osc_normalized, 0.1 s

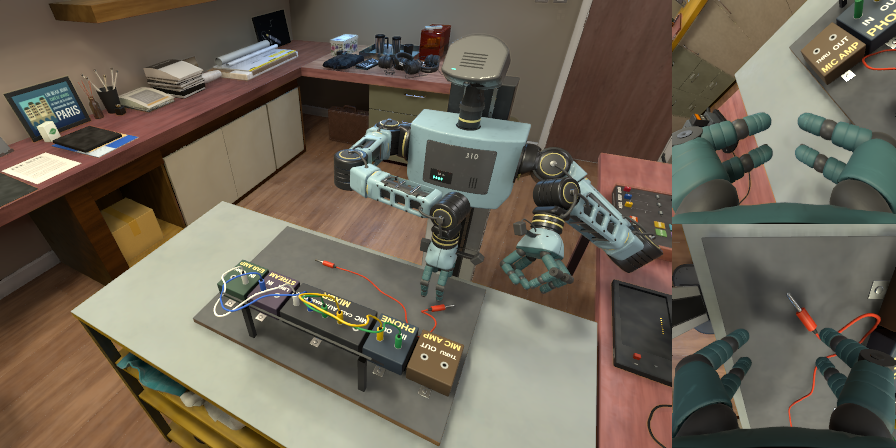R 444 57 80, 0 0 -100, 100 0 0, 72, tips 19 -43 129, 19 44 129, -19 45 130, -19 -47 131. L 490 248 182, 76 -1 -65, -43 -76 -49, 22, tips 19 19 109, 19 -19 109, -19 -19 109, -19 19 109. Base. Camera 1128 170 777, -69 -40 -61, -48 88 -4

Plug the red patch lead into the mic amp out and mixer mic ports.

[0.010, -0.130, 0.000, 0.000, 0.000, 0.000, 0.23, 0.000, 0.024, -0.024, 0.000, -0.036, -0.029, 0.000, -0.053, -0.038, 0.000, 0.039, -0.040, -0.003, -0.066, -0.034, 0.006, 0.091, -0.017, 0.61, 0.000, 0.000, 0.000, 0.000, 0.000, 0.000, 0.000, 0.000, 0.000, 0.000, 0.000, 0.000, 0.000, 0.000, 0.000]
